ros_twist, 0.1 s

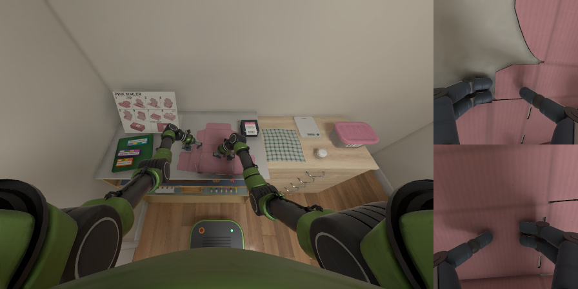R 559 -48 864, 1 -2 -100, -3 -100 2, 39, tips 0 -28 129, 12 28 131, -12 28 131. L 636 163 864, 4 -21 -98, -4 -98 21, 40, tips 0 29 130, 12 -28 130, -12 -27 129. Base. Head 0 57. Camera 102 2 1753, 54 0 -84, 0 -100 0

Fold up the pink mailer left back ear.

right_twist: {linear: {x: 0.000, y: 0.000, z: 0.000}, angular: {x: 0.00, y: 0.00, z: 0.00}}
right_gripper: {position: 0.042}
right_thumb: {thumb_x: 0.000, thumb_y: 0.000, thumb_z: 0.000}
right_index: {index_x: 0.000, index_y: 0.000, index_z: 0.000}
right_middle: {middle_x: 0.000, middle_y: 0.000, middle_z: 0.000}
left_twist: {linear: {x: -0.002, y: -0.028, z: 0.000}, angular: {x: 0.00, y: 0.00, z: 0.00}}
left_gripper: {position: 0.041}
left_thumb: {thumb_x: 0.000, thumb_y: 0.000, thumb_z: 0.000}
left_index: {index_x: 0.000, index_y: 0.000, index_z: 0.000}
left_middle: {middle_x: 0.000, middle_y: -0.003, middle_z: 0.010}
cmd_vel: {linear: {x: 0.000, y: 0.000}, angular: {z: 0.00}}
head: {pan: 0.00, tilt: 0.00}
